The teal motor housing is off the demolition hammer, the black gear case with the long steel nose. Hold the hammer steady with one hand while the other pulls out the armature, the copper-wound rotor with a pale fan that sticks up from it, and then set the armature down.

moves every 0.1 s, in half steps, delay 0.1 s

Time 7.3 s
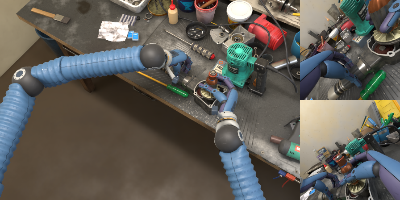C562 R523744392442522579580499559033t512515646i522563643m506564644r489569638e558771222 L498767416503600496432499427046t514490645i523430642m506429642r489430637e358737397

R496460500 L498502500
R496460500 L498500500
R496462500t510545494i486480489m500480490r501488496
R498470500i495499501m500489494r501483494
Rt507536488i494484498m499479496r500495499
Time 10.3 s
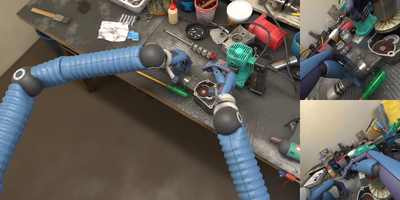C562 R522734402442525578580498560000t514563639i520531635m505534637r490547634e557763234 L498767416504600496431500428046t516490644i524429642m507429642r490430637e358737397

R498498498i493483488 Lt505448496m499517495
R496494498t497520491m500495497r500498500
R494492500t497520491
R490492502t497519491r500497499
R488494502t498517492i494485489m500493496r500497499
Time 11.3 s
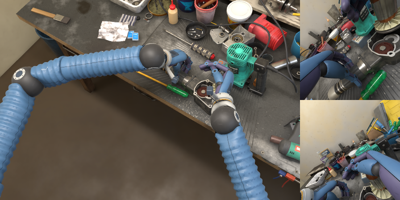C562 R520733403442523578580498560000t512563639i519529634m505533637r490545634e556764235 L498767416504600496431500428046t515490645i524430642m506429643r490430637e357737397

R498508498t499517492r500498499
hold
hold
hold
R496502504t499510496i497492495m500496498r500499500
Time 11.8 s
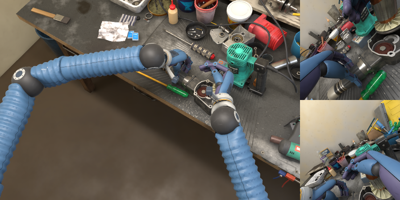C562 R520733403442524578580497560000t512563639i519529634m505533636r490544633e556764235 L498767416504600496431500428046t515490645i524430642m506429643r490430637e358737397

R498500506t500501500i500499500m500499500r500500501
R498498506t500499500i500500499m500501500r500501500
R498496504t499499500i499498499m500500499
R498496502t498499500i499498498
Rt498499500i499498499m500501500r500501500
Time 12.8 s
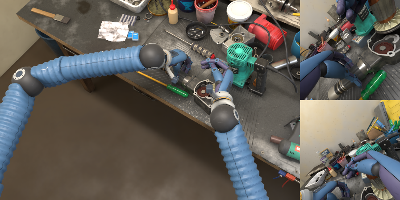C562 R520733404442523578580499560000t513556641i522543638m504540633r490556635e556764236 L498767416504600496431500428046t515490645i524430642m506429643r490430638e357737397

Rt501438496i498534505m500537509r499515501 Lr501508498
Rt502432495i498539505m499530509r500509501
Rt499440497i496540503m500531509r500506501
Rt497447499i500532505m499534509r500507500
Rt496449499i504522506m498526507r500504500
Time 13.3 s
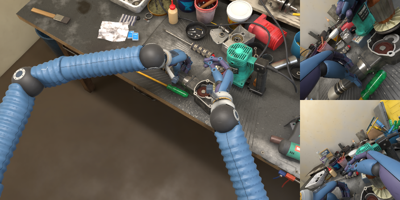C562 R520733404442523578580499560000t513557641i522557639m504548632r489578638e556765236 L498767416504600496431500428046t515490644i524429642m506429643r490430638e357737397

Rt495449500i505519507m498519507r500501500
Rt498461498i503512503m498516506r500498500
Rt501487498i500498500m499504503r500497500
Rt502491498i499498498r501496500
Ri499498499r501496500
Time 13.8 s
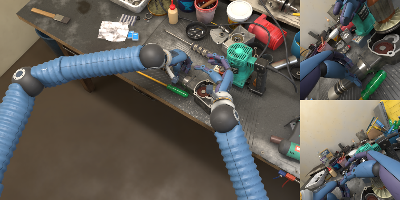C562 R520733404442523578580499560044t512515644i526575645m502572641r489580638e556765236 L498767416504600496431500428046t515490644i524430642m506429643r490430638e357737397

Rt501495499i499499499r501496500
Ri499499499
Rt501496499r500497500
Rr500497500
hold
Ri499500500
hold
Rt500498500
Ri500500499
hold
R500496496
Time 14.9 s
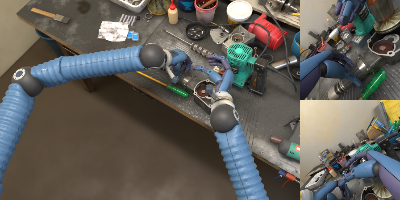C562 R520733404442523578580499560048t514510644i523573643m502573641r489574638e556765236 L498767416504600496431500428046t515490644i524430642m506429643r490430638e357737397

R502496492
R506496488498500500500
R510498484
R514502482496500500500e508490484
R516506482t500497500i499502500m500503500r501502500e510486480
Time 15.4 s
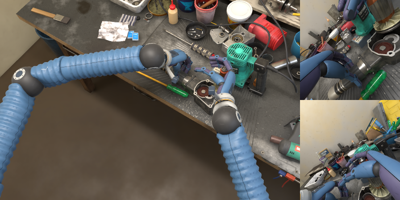C562 R522733402442524578580500560048t514510644i523573642m502573641r489574638e557764234 L498767416504600496431500428046t515490644i524430642m506429643r490430638e357737397

R518508480496500502500t501496499i499504500m499505500r501504500e508492480 Lt507449497i496530489
R520514478494500502500t501498500i499502500m499502500r501502500
R520522480494500502500t500496499i498503500m499504500r500504500
R520528482494502504500m500502500 L498506500
R516534484494502506500t500496499i497501500m500504499r500504500
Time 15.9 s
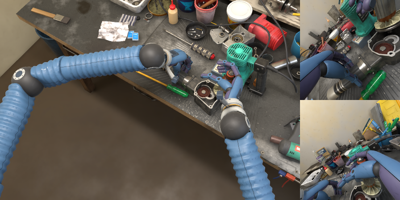C562 R527735397442528577580501560057t515507644i525580642m502577642r489577638e559760227 L498766415504600496431500428045t516490646i523429642m506429643r490430638e358736397

R514538488m500502500
R508542492496502508500i495495501
R500544496496502510500t500498500i494491501 Lt506449495
R492542500i493488501
R488536502i495488500
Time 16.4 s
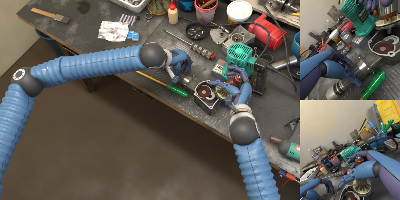C562 R534739392443532575580502560066t515504643i525588642m502581642r489581638e561758222 L498766415503600496431500428045t516490646i523429642m506429643r490430638e358736397

R498496498502502506500 L498500498t503444494i497529489m500516494r499508498
hold
R496494498i501499500
Ri501500500
Rt500501500i502500500m502500500r501498500
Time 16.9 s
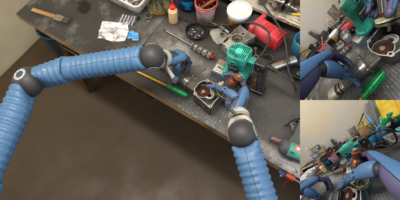C562 R533744393442530576580506560062t515502643i520577642m502581642r489581638e560762222 L498767416503600496431499427045t514490645i523430642m506429642r489430638e358737397

R492494502i502500500m502502500r501497500
R488492506t500508501i501495499m501499499r500494500
R482492512500500496500t501525503i500486498m500494499
R478492518502500494500t501531502i499483496m501491498
R474492520502500494500t502540499i499481495m501489498
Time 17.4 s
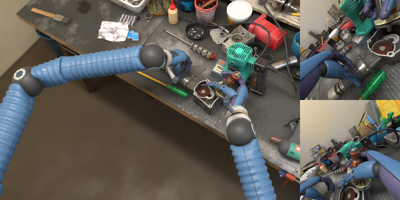C562 R531744394442530576580506560049t515512645i522572641m503580641r489575638e560762223 L498767416503600496431500427045t514490645i523430642m506429642r489430638e358737397

R472494520502500494500t501525498i499489497m501494499 L498502500
R470492518502502494500t499476498i501511504m501498502r500496500
R468492518502502496500t498466498i502513506m501497503r500493500
R470494516502500494500t499465496i502514505m501499502r500496500 Lt506444494
R472498514t500491499
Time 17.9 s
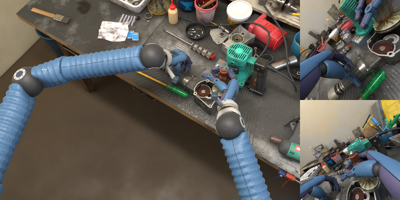C562 R524742400443531576580501559034t515520645i523568642m505570641r489571638e558763230 L498767416503600496431499427045t514490645i523430642m506429642r489430638e358737397

R476498512500500496500t500500499
R484498510t500503500i500499500
R492496504i500496499
hold
Ri499497499
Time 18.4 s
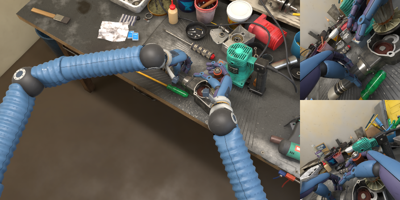C562 R520743403444533576580498560041t515514644i524572644m506569642r489570638e556764234 L498767416503600496431499427046t514490645i523430642m506429643r489430638e358737397

hold
hold
hold
hold
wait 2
R504496494t500498500i500501500m500501500r500501500
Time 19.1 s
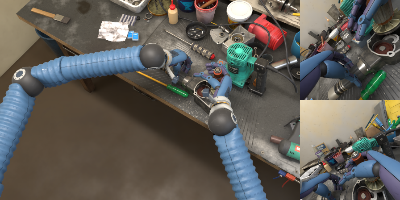C562 R520742403444533576580498560040t515514644i523569643m506569642r489570638e556764234 L498767416503600496431499427046t514490645i523430642m506429643r489430638e358737397

R510494490500500498500
R514494486t500496500i500503500m500504501r500504500
R516496482502500498500t500498500i500501500m500501500r500501500e508492482 Lt507444494r501509497
R518500480502500498500t500496500i500504500m500504500r500504500e508494478
R520502478t500499500i500502500m500501500r500501500e506500478
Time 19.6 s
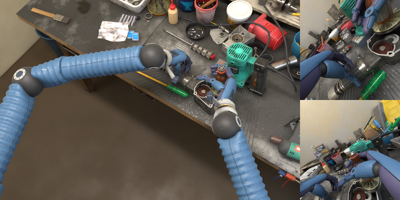C562 R523742399445533577580496559046t515511644i523572643m506572642r489573638e558763231 L498767416503600496431499427046t515490644i523430642m506429643r490430638e358737397

R520504478500500496500t500496499i500505499m500505500r500505500
R520504480t500498500i500501500m500502500r500502500
R518504484502500496500t500496500i500504500m500504500r500504500 Li497530488m499517493r500508498
R516504486t500497500i500502500
R510502490
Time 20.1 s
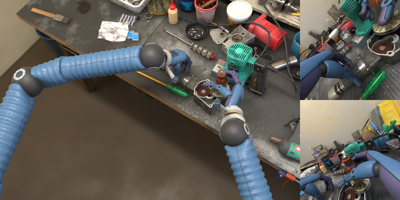C562 R529744394446534577580494559056t515506644i523577642m506577642r489578638e560762224 L498767416503600496431500428046t515490644i523429643m505429643r490430637e358737397

R506500492
hold
hold
R498496500
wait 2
R500498500502500504500
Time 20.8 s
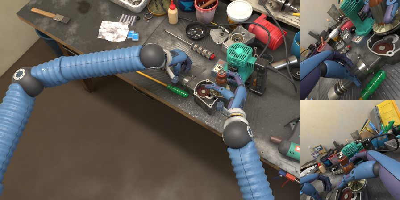C562 R531745393446534577580494559058t515505644i523578642m506578642r489579638e560762222 L498767416503600496431499428046t515490644i523429643m505429643r490430637e358737397

R504500498506500508500
R506504498508500512500
R506504496508500514500
R502502498506500512500
R500500498504500508500
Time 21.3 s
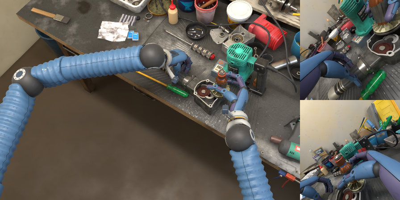C562 R532745393443524578581498559058t515505644i523578642m506578642r489579638e559766220 L498767416503600496431499428046t515490644i523429643m505429643r490430637e358737397

hold
hold
hold
Rt500502500i500497500m500496500r500496500
Rt500504500i500495500m500495500r500495500
Rm500495500r500495500
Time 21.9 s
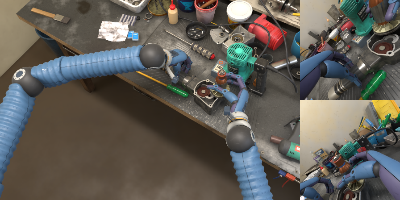C562 R533746393442522579581499559055t515506644i523576642m506576642r489577638e559768220 L498767416503600496431499428046t515490644i523429643m505429643r490430637e358737397

Rt500499500i500495500m500495500r500494500 Lt507443494i497531487
Ri500495500m500495500r500494500
Ri500495500m500495500r500499500
Ri500495500m500500499
Ri500495500
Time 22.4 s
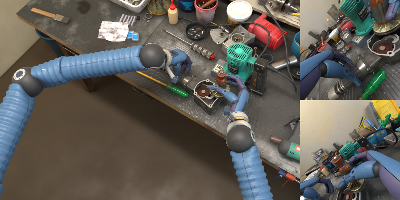C562 R533746393442522579581499559049t515504644i523568642m506570643r489572638e559768220 L498767416503600496431500428046t515490644i524430643m505429643r490430637e358737397

Rt500506501i500497499m500497499r500498499
Rt501522502i499490496m500491498r501496499
Rt501538501i498482493m500488497r501494498
Rt502541500i498479493m500487496r500494498
Rt502540499i497476492m500484495r500493498
Rt502536498i497475491m500483494r500492498
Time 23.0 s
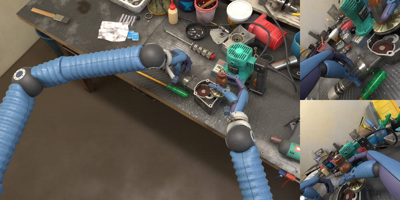C562 R532746393442522579581499559038t515515646i523568642m506570643r489572638e559768220 L498767416503600496431499428046t515490644i524429643m505429643r490430637e358737397

Rt501534497
hold
Lt508443494i496531487m500518492r501507498
R498494500
R498490500
R496482498
R494472498
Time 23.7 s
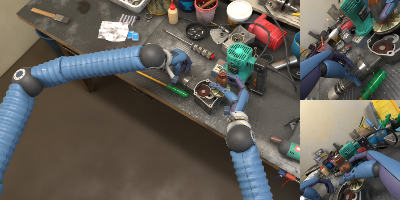C562 R533745393442522579581499559037t515516646i523568643m506569643r489572638e559768220 L498767416503600496431499428046t516490644i523430643m506429643r490430637e358737397

R494464498
R496460500
R496460500
R494462498
R494468498
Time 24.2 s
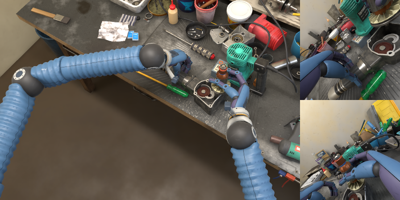C562 R532737393442522579581499559037t514516646i523568643m506569643r489572638e560765221 L498767416504600496431500428046t516490644i523430643m506429643r490430637e357737397

R496478498
R498488500
R498492500
hold
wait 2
L498496500500500500500
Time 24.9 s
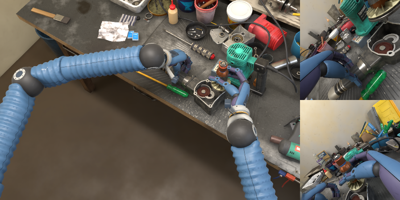C562 R532734393442522579581499559037t514516646i523568643m506569643r489572638e560763222 L498767416504600496431500428046t516490644i523430643m506429643r490430637e357737397

hold
Rt503533497m499483493r501492498
hold
L496496498500500500500
hold
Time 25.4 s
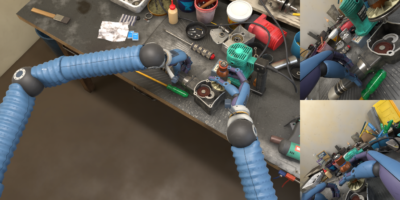C562 R532734393442522579581499559038t515515646i523568643m506569643r489572638e560763222 L498767416503600496430499428046t516490644i523429643m506429643r490431637e357737397

L498496500
Lt505443494i496532486
L496496498500500500500
hold
hold
hold
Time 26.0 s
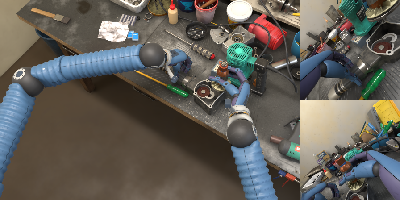C562 R532734393442522579581499559038t515515646i523568643m506569643r489572638e560763222 L498767416502600496429498429045t516489645i522429643m506429643r490430637e357737397

hold
R500492496496500496500 Lt502469500i498519494m500511496r500504499
R502492492492498492500 Lt500497501i500502500m500501500r500501500
R508488488484500488500 Lt500501500i500499500m500499500r500499500
R512488486478500482500
R514486484474500478500 Lt500499500i500500499r500499500
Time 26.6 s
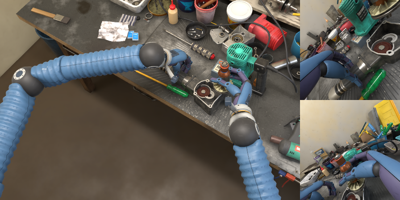C562 R534734391444532576580499559038t515515646i523568643m506569643r489572638e561758221 L498767416502600496430499429050t517492645i522427643m506427643r490429637e357737397

R516488482470500476500 Lt500499500i500499500m500499500r500499500
R518488482468500476500 L498492500500496498500t500503500i500496500m500496500r500495500
R516490482470500476500t502533498r501493499 L500484500502494496500t499508499i500491500m500490499r500489500
R516490484470498476500 L498466498t499513497i500490499m500489499r500487500
R516492484468498476500 L492450498t499502499i500499499m500499499r500497500
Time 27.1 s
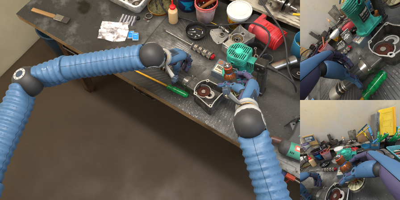C562 R539735386453562563580499560038t515515646i523568643m506569643r489572639e563743222 L498765416504600496432500427062t516497644i522420643m506420642r490421637e357736397

R514490484470500476500r501491498 L486436502500500500500t499501499i501500500m501500500r499499500
R512494486470500476500 L480434502t500502499i501497500m500498500r499497500
R514496486470500476500 L474434504t500508498i500492500m500492500r500492500e494470500
R514498486470500476500 L470436506t500511499i500490500m500490500r500490500e488470500
R512498488470500474500 L466434506t499511501i500490500m500489500r500489500e486472502
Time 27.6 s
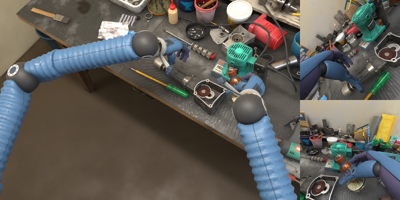C562 R545737381468585542580500561038t515515646i523568643m506569643r489571639e562731227 L494749417504600497432500427076t515504642i523413642m506413642r490412637e356730397

R510502488468500474500e488464538 L462442506t500512500i500489500m500489500r500489500
R510508488468500476500e486464540 L458446508t500512498i500489500m500489500r500489500
R512502490470500476500 L458440508t500512497i500489500m500490500r500490500
R510512488470500476500 L458452506t500510497i500490500m500490500r500490500
R508518490470500476500 L466466504t500507498i500492500m500492500r500492500
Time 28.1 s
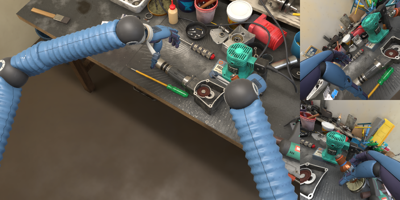C562 R549741377488598516579500561038t515515646i523568643m506569643r489571639e559721234 L484735419504600497432500427112t515522641i523395642m506395642r489395638e349722398

R508522494470500476500 L476474504
R508528494470500476500 L484484502
R508536492470500476500 L492490500
R508542492470500476500
R506552492470498476500
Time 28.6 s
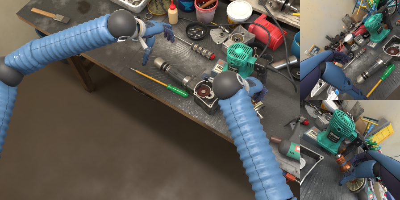C562 R554751373509599488579500561038t516515646i523568643m506569643r489571639e556716243 L480730420504600496432500427116t515527639i523389642m506389642r489388638e345720398

R506562492470498476500
R504566494476500482500 L498496498
R502560496484500488500
R500544498492500492500t499533498i497475491m500483493
R498524498
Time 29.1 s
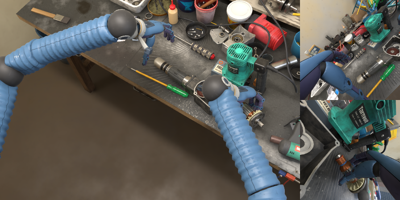C562 R556768371524592468579501561038t516515646i523568643m506569643r489571639e553718251 L480731420504600496432500427116t515527639i523389642m506389642r489388638e345720398

R498510498
R498504498
R498502500
R498500500
hold
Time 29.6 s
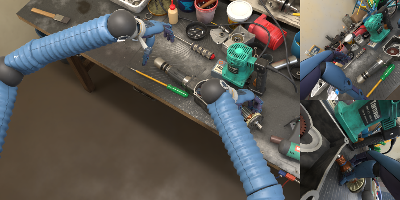C562 R556772371525591468579500561038t516516646i522568643m506569643r489571639e553720252 L480730420504600496432500427116t515527639i523389642m506389642r489388638e345720398

hold
hold
hold
L500496496
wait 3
Rt499516500i499488497m500491497r500496499
R500494498t500499500i500499500m500499500r500499500
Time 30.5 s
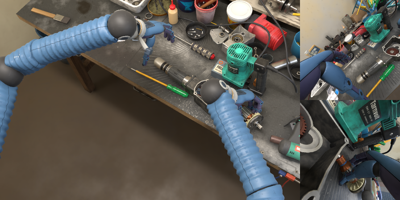C562 R556772371525591468579500561038t515516646i522568643m506569643r489571639e553720252 L480730420504600496432500427116t515527639i523389642m506389642r489388638e345720398

Ri500501500m500501500r500501500
R500494498t500501500
Rt500502500i500501500m500501499r500502500
Ri500501500m500501499r500502500
Rt499498500i500505500m500505499r500505500
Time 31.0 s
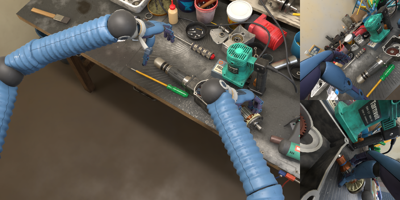C562 R556772371525591467579500561045t516511645i522570643m506571643r489573639e553720252 L480730420504600496432500427116t515527639i523389642m506389642r489388638e345720398

Rt499492499i500511499m500510499r500508499
Rt499489498i500511499
Rt499490497i501505499m500504499r500503499
Rt500497499i501499500m500499500r500500499
Rt500502500
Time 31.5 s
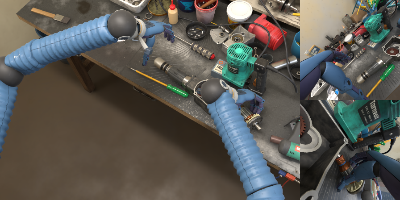C562 R556772371525591467579500561066t515499643i523580642m506580642r489580638e553720252 L480730420504600496432500427116t515527639i523389642m506389642r489388638e345720398

Rt500504501
Rt500503500
hold
R498494498t500498500i500503500m500502500r500502500
R502486500t500495499i500505500m500505500r500505500
R504472502t500499500i500501500m500501500r500501500
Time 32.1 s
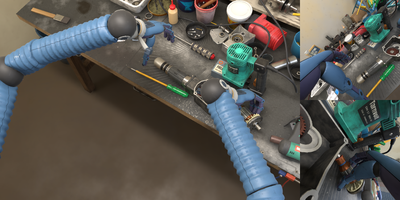C562 R556771371525591467579500561063t515502643i523580642m506580642r489581638e553720252 L480730420504600496432500427116t515527639i523389642m506389642r489388638e345720398

R504450502t500497499i500503500m500503500r500503500
R502428500t500495499i500505500m500505500r500505500
R502414492t500491499i500509500m500509500r500509500
R502410484t500490501i500510500m500510500r500510500
R506410474t500489499i500511500m500511500r500511500
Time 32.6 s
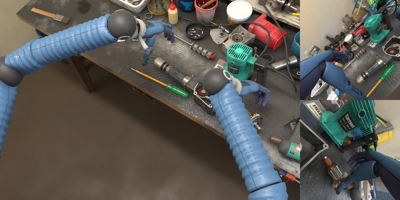C562 R557755371525591467579500561080t515494642i523589642m506589642r489590638e552713251 L480730420504600496432500427116t515527639i523389642m506389642r489388638e345720398

R508412468t500488499i500511500m500511500r500511500
R508424468t500489498i500511500m500511500r500511500
R506440472t500489497i500510499m500511499r500510500
R504458478t500491497i500509500m500509500r500509500
R502472486
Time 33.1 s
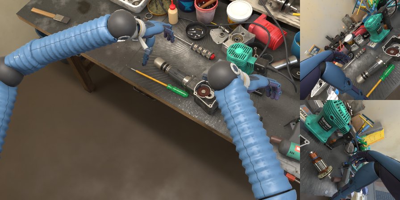C562 R559736363525591468579500561115t515477640i523607642m506607642r489608638e553704245 L480730420504600496432500427116t515527639i523389642m506389642r489388638e345720398

hold
R498492498
hold
hold
R498496498
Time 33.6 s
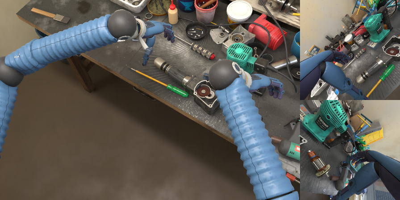C562 R560734362525591467579500561116t515473639i523611643m507611643r489611638e553703244 L480730420504600496432500427116t515527639i523389642m506389642r489388638e345720398

hold
hold
hold
hold
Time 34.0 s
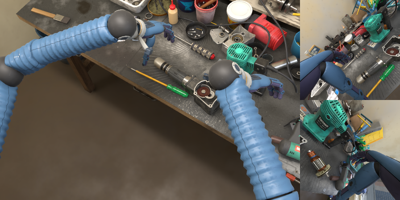C562 R560734362525591467579500561116t515473639i523611643m507611643r489611638e553703244 L480730420504600496432500427116t515527639i523389642m506389642r489388638e345720398

hold
hold
hold
hold
hold
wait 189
done
